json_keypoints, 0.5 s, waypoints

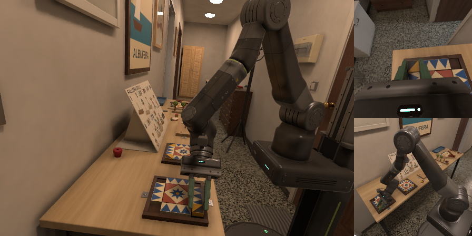R 482 333 40, 3 72 -70, 100 -4 0, 29. Camera 560 724 389, 0 -96 -29, -100 -3 9
{"arm": {"points": [478.3, 247.1, 123.3, 457.6, 334.0, 39.5, 506.2, 332.0, 39.6]}}

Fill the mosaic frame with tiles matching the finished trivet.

{"arm": {"points": [478.0, 247.0, 119.4, 452.3, 334.1, 35.7, 511.0, 331.7, 35.7]}}
